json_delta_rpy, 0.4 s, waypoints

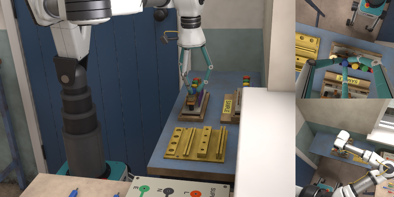R 492 -163 86, 0 0 -100, 26 97 0, 17, tips 0 -14 199, 13 7 199, -13 9 199. Base. Camera 668 -1287 569, -25 88 -41, 97 25 -7

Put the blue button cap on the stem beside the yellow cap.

{"arm": {"position": {"x": -0.6, "y": 0.1, "z": 0.8}, "rotation": {"roll": -0.1, "pitch": 0.1, "yaw": 0.0}, "grip": 0.14, "thumb": {"thumb_x": 0.0, "thumb_y": -3.9, "thumb_z": 0.0}, "index": {"index_x": 2.8, "index_y": 1.8, "index_z": -0.2}, "middle": {"middle_x": -4.0, "middle_y": 2.2, "middle_z": 0.0}}, "base": {"forward": 0.2, "left": 0.4, "turn_left": 0.0}}
